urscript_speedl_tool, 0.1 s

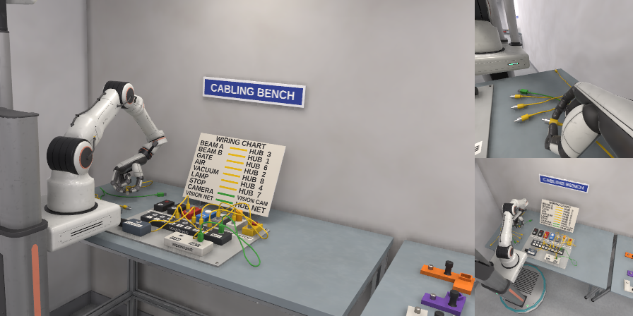R -447 632 1935, 11 87 -48, -97 -1 -25, 0, tips 24 51 154, 26 80 156, 9 65 88, -14 61 79, -31 60 71. Base. Camera 671, 1 22 97, 100 -6 0

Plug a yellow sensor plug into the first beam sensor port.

speedl(in_tool([0.089, -0.042, -0.086, -0.02, -0.50, -0.02]), a=5)
rq_move(255)
set_thumb([-0.001, 0.013, -0.005])
set_index([0.000, 0.000, 0.000])
set_middle([0.000, 0.000, 0.000])
set_ring([0.000, 0.000, 0.000])
set_little([0.000, 0.000, 0.000])
set_base([0.000, 0.000, 0.00])
